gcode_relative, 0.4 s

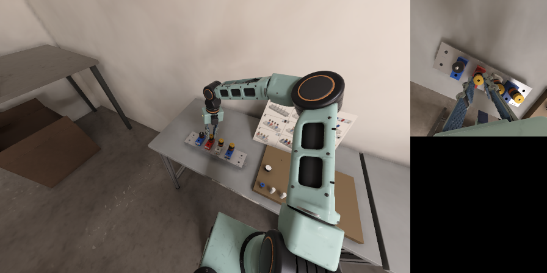R 474 340 98, 0 0 -100, 61 -79 0, 24. Base. Head 24 50. Camera -10 166 694, 59 26 -77, 40 -92 0

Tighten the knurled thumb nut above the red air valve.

G91 G1 X-0.1 Y0.3 Z-0.1 A0.1 B0.1 C-17.1 S16.1
